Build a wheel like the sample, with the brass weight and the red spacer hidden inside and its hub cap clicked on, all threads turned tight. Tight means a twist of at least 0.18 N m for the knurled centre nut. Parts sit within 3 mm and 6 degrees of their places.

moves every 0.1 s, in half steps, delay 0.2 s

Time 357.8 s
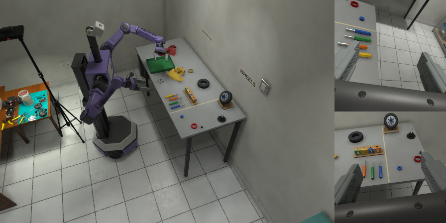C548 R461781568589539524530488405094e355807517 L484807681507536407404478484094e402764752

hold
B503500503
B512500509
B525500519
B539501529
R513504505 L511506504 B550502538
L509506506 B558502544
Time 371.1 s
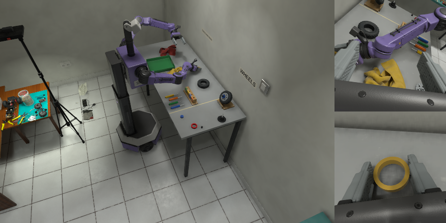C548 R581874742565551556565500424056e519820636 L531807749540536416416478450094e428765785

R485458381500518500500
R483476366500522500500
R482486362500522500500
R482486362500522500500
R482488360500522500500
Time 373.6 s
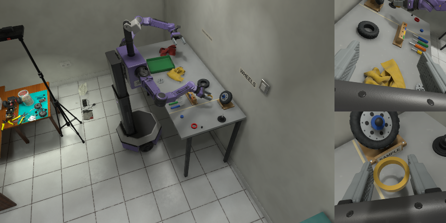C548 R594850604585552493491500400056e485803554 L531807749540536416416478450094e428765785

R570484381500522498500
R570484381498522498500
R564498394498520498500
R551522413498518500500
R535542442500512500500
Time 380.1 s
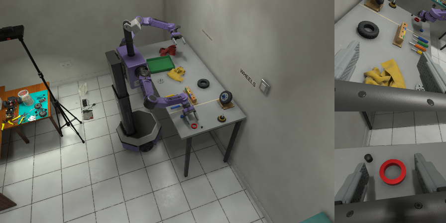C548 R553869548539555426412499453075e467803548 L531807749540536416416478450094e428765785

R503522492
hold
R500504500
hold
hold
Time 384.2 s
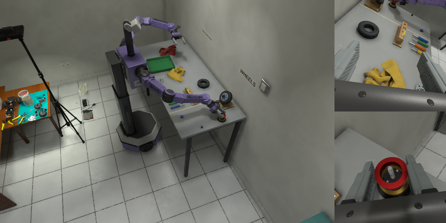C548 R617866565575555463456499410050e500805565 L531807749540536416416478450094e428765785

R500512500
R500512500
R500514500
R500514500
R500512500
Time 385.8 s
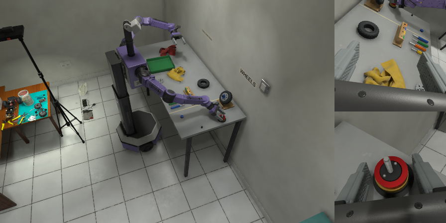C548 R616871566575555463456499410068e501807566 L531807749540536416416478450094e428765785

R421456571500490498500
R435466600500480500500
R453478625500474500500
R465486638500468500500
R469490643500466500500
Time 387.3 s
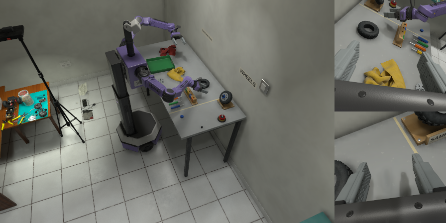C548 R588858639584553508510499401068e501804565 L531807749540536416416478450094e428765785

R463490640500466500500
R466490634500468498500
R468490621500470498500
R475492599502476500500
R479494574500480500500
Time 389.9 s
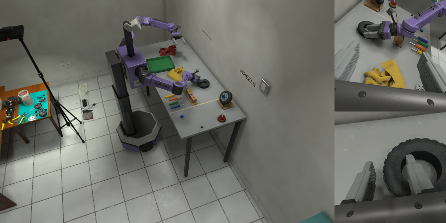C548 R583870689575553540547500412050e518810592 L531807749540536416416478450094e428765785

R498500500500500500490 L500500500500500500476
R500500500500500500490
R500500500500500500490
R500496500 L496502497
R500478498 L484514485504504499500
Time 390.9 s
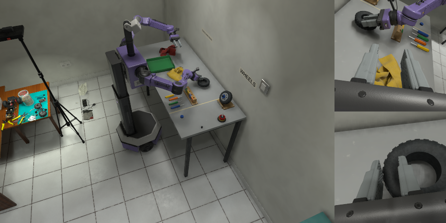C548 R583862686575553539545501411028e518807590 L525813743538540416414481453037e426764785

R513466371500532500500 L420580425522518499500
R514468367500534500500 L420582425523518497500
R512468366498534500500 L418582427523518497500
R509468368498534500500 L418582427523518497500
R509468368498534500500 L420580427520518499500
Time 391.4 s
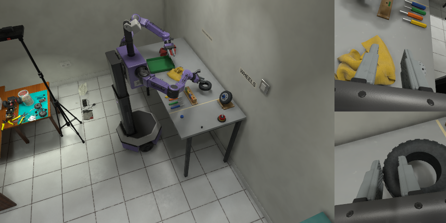C548 R586851660582553521525501403028e509803575 L508830727528553420408490462037e422760784

R510470366500534500500 L420580427520518499500
R512468364500534500500 L421580430522518499500
R510470366500534500500 L421578430522518499500
R508468366498536500500 L427572435520516499500
R507474370498534498500 L436564442516514498500
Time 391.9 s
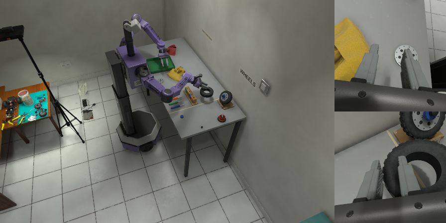C548 R588845631585553500500501400028e497802563 L491848711518565426404496473037e424757781

R507496388498530498500 L450550456512510498500
R507524414498522500500 L464536470510508499500
R503542450 L480520485
R502542476500506500500
R499530494500502500500
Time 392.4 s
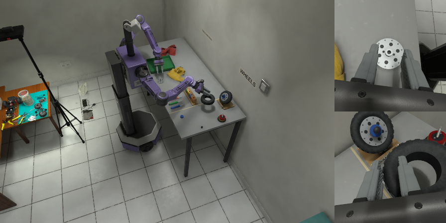C548 R589844607583553482478501402028e488803556 L479860700512573433402500482037e432757777

hold
L500498500
hold
hold
hold
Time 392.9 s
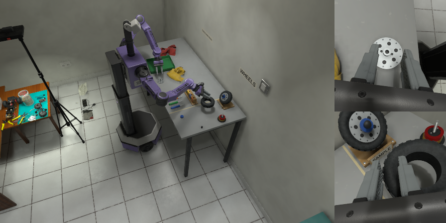C548 R589849605582553480476501403028e488803556 L479861700512573433402500482037e433757776

R514498488 L501514494
R528498474 L504532484
R545500458 L505550477500500498500
R556502448 L508558473
R568502435 L506554475
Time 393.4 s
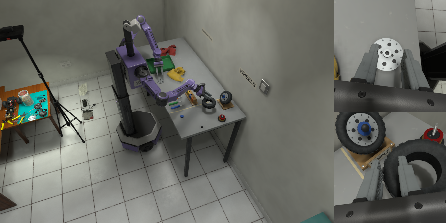C548 R592848602582553480477501403028e488803556 L479864699512573433402500482037e435759776

R576500426498500498500 L505546481
R580500421 L502532488
R583502419 L501522494
R578508423
R566516435 L498504498
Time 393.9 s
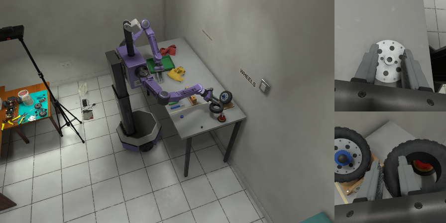C548 R608849588583553480477500403028e490803558 L480874694512573433402500482037e444769776

R543534458
R521546479e520512515 Le500498500
R505548493
R500544500
R498534500
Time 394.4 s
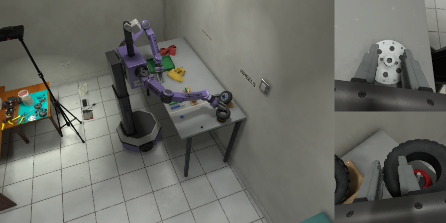C548 R619854577583552480477500403028e497803562 L480875693513573433402501482037e445771776

R498530502
R498526502
R500526502
R500524500
R500520500
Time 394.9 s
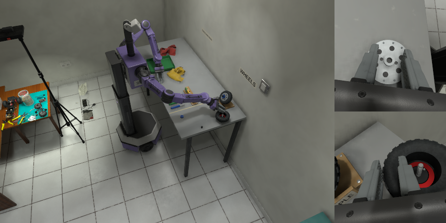C548 R619863577583552480477500403028e499805564 L480875694513573433402501482037e445771776

R498516500
R498510500
hold
R500500500
hold
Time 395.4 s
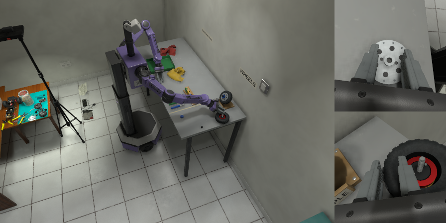C548 R619867577583552480477500403028e500806565 L480875694513573433402501482037e445771776

hold
R500498500500500500510 L500500502500500500462
R498498500500500500508
hold
L500500500
R498488502 L500488500
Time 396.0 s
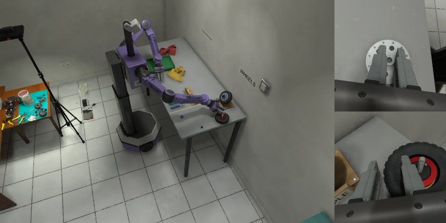C548 R619868577583552480477500403036e500806565 L480875694513573433402500482016e445770776

R492466503 L500466500
R485436506 L500436500
R475410506 L498410500
R483396504 L498396500
R500398500 L498398498e437422476
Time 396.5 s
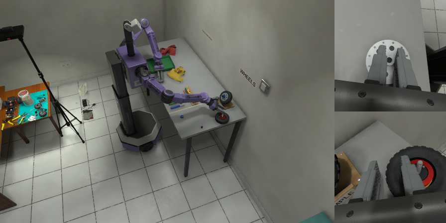C548 R618861577583552480477500403036e498805563 L481868694513573433402501482016e443766775

R517414496 L500414498
R523434495 L502434500
R517458496 L502458500
hold
R502492500
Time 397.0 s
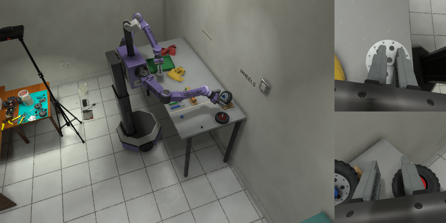C548 R618843577583553480477500403036e494802560 L480850694513573433402501482016e430750770

hold
hold
hold
B500500499
B500500494
B500500488
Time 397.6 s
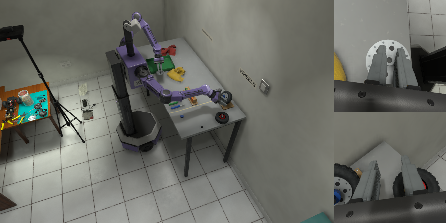C548 R619840577583553480477500403036e495801561 L480848694512573433402500482016e428748769

B500500480
B500500473
R498500496 B500500467
B500500461
B500500455
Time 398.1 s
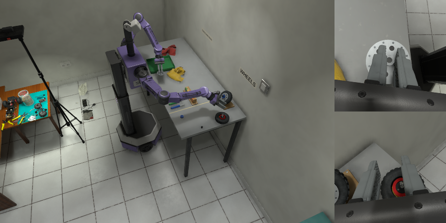C548 R615840567582552476472500404036e490801557 L482848690509573432401500487016e433748768

B500500448
R498500498 L500498498 B500500443
B500500438
B500500434
B500500429
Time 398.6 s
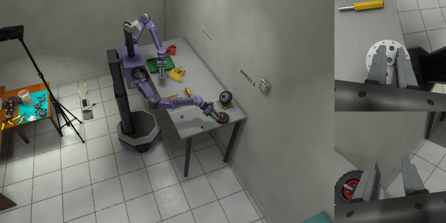C548 R595840534577553463456500410036e470801545 L484848678498573432400500503016e450748763

B500500425
R498498498 B500500420
B500500417
B500500415
B500500413
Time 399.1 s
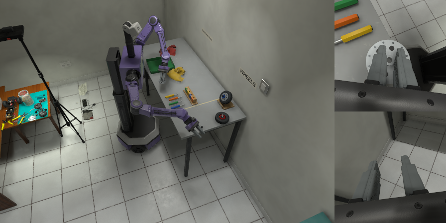C548 R561840496567553447438500422036e437801533 L485848661483573434403500526016e472748749

B500500411
B500500409
B500500408
B500500407
B500500408
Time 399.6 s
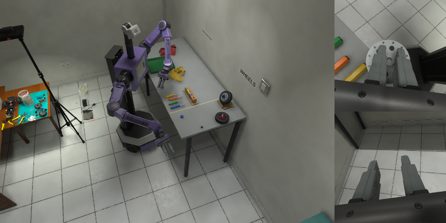C548 R495840455545553428415500447036e395801531 L479848636462573443417500556016e495748726

B500500409
B500500410
R500498500499502502500 B500500412
B500500414
B500500417
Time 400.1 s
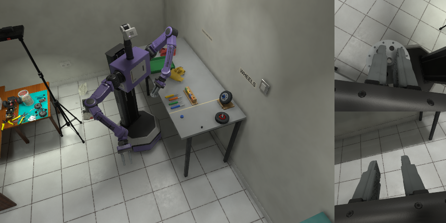C548 R431840439523553418404500473036e353801542 L467848617447573457437500578016e509748696

R501500503 B500500420
B500500424
B500500429
B500500433
R502498499 B500500438
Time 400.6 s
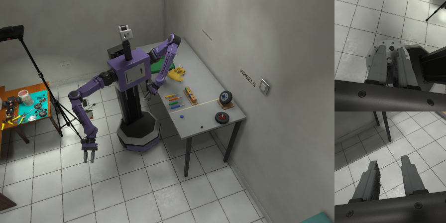C548 R358840444495552415400500506036e320801563 L448848601436573476465500594016e513748666

B500500443
B500500449
B500500455
R502500500 B500500461
B500500467
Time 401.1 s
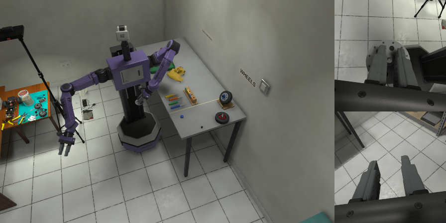C548 R315840458478552418403500526036e300801584 L434848595433573489484500599016e511748644

R504500500 L502500500 B500500473
B500500480
R504498500500498500500 B500500487
R504498498 L502500502
B505500504
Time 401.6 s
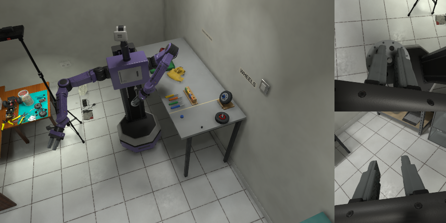C548 R289840472468552421407500538036e291801597 L425848592432573497496500600016e507748633

B515500517
B528501532
R508504492 L506502492 B540502546
R510504490 B551503558
R509502493 B560503566
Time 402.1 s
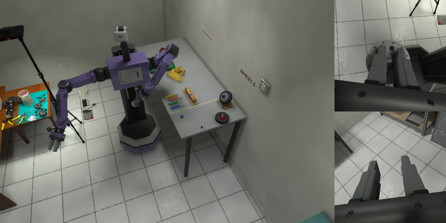C548 R296840464471552420406500534036e295801588 L428847589432573495493501600016e510748631

B566504572
R504500499500500500500 B568505576
B568505578
L503500503 B566505574
B561504567
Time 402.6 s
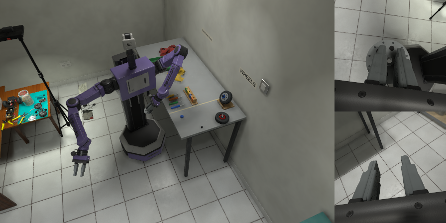C548 R360840414491552415401500511036e329801536 L459848567435573479470500595016e528748628

B554503559
R494496504 B544502547
B532502535
R491496504 L495498502 B519501522
hold
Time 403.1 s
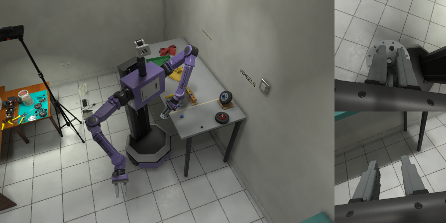C548 R431841383510553415401500488036e372801494 L492848554441573465449500586016e545748629

R488496505
hold
R497498501 L497498501
R505500499500500500500
hold
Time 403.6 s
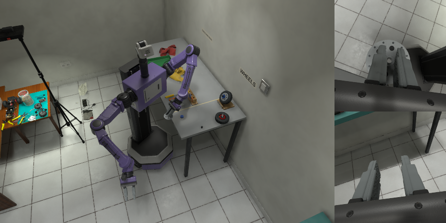C548 R441840380513552416401500485036e379801489 L497848553443573463446501584016e548748629

hold
hold
hold
hold
L513502494499492502500
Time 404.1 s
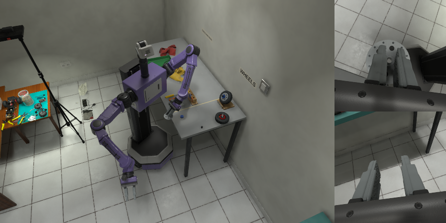C548 R442840380513552416401500485036e380801489 L497848553443573463446501584016e548748630

L525502489498482503500
L543504482494472506500
L554504479493464508500
L564506475493460508500
L567506473493456508500
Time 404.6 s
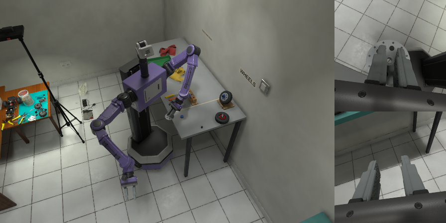C548 R442840380513552416401500485036e380801489 L500848551444572459441500581016e550750632

L567506473491454507500
L566504474491454504500
L564504478491454504500
L563502480491456504500
L562502481491456504500
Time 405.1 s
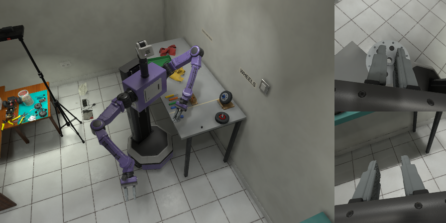C548 R442840380513552416401500485036e380801489 L515849545458566437417500556016e558758640

L563502484492454502500
L562500486493454500500
L560500489493454500500
L559498491491454499500
L558500493492454498500
